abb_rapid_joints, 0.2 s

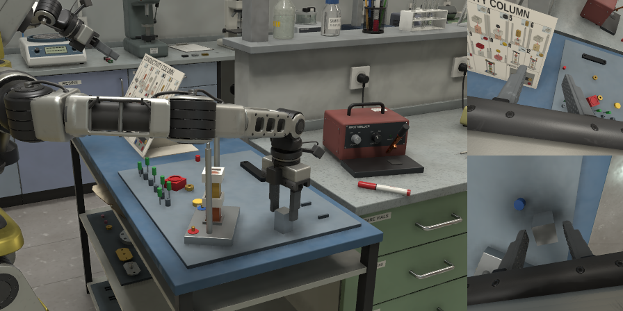R joints 92 53 -109 65 -81 76 12, 522 -418 60, -1 0 -100, -3 -100 0, 53. L joints 130 72 -102 129 -104 68 53, 460 241 343, 78 -13 -62, -17 -98 -1, 54. Torso joints 433. Base. Camera -296 -1194 607, 61 71 -34, 76 -65 0
T_ROB_R: MoveAbsJ [92.4,52.8,-108.8,64.5,-81.3,75.9,12.3], vmax, fine, tool0;
T_ROB_R: g_MoveTo 52.7;
T_ROB_L: MoveAbsJ [129.6,71.9,-102.1,129.4,-104.2,67.8,52.6], vmax, fine, tool0;
T_ROB_L: g_MoveTo 54.3;
Set_torso [432.7];
Set_base [0.0,0.0,0.0];

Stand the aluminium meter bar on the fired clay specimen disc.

T_ROB_R: MoveAbsJ [91.0,52.6,-108.6,63.8,-81.3,74.3,11.8], vmax, fine, tool0;
